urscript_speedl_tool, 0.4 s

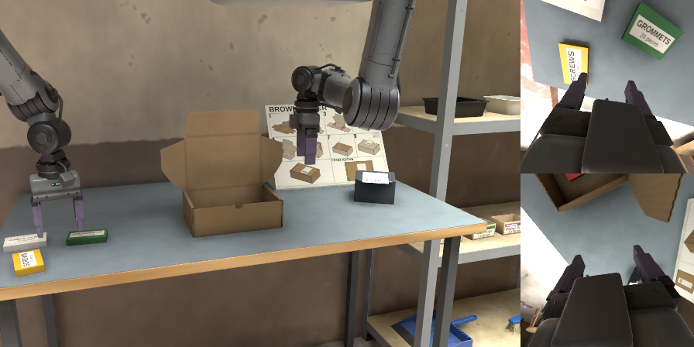R 127 295 1274, 0 100 0, -13 0 99, 91. L -444 393 984, 0 100 0, 88 0 48, 71. Base. Camera 467, 0 26 97, 100 0 0

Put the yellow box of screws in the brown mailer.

speedl(in_tool([0.000, 0.000, 0.000, 0.00, 0.00, 0.00]), a=5) # right
rq_move(8) # right
speedl(in_tool([-0.010, -0.170, 0.030, 0.00, -0.01, -0.09]), a=5) # left
rq_move(61) # left
set_base([0.000, 0.000, 0.000])
